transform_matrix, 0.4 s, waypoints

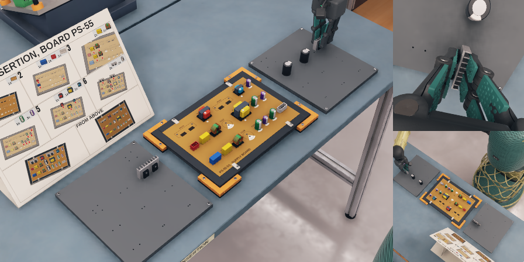R 761 -424 54, 0 0 -100, 100 9 0, 15. Camera -68 724 1102, 53 -44 -72, -63 -77 0
matrix: -0.092 0.996 0.000 0.761 0.996 0.092 0.003 -0.424 0.002 0.001 -1.000 0.054; gripper: 0.015

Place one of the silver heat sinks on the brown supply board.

matrix: -0.093 0.996 0.001 0.761 0.996 0.093 0.001 -0.365 0.001 0.001 -1.000 0.095; gripper: 0.000
